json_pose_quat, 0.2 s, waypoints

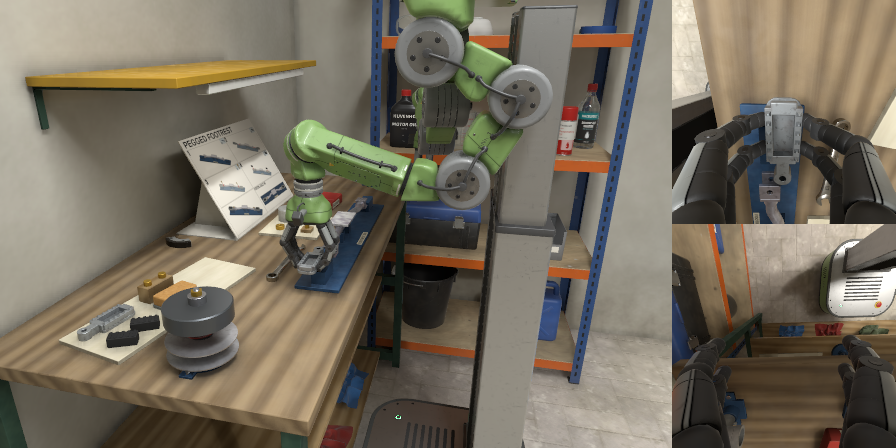R 136 -518 83, 0 0 -100, 0 100 0, 126, tips 18 -74 147, 18 74 147, -18 74 147, -18 -74 147. L 312 195 66, 0 0 -100, 100 0 0, 33, tips 18 24 146, 18 -25 146, -18 -25 146, -18 24 146. Base. Camera 12 1120 505, 24 -91 -35, -97 -25 -1
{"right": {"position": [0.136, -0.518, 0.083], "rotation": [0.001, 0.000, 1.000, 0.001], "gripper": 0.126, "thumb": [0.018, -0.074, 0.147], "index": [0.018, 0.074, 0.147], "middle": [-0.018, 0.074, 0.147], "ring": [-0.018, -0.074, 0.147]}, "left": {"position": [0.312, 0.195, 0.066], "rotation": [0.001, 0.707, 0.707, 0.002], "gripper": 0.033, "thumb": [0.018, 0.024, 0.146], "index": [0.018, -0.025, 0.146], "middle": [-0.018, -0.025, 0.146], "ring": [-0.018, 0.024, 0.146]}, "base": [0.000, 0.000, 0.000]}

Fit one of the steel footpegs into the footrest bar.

{"left": {"position": [0.294, 0.196, 0.062], "rotation": [-0.001, 0.707, 0.708, -0.001], "gripper": 0.018, "thumb": [0.018, -0.002, 0.134], "index": [0.018, 0.013, 0.127], "middle": [-0.018, 0.013, 0.128], "ring": [-0.018, -0.013, 0.127]}}
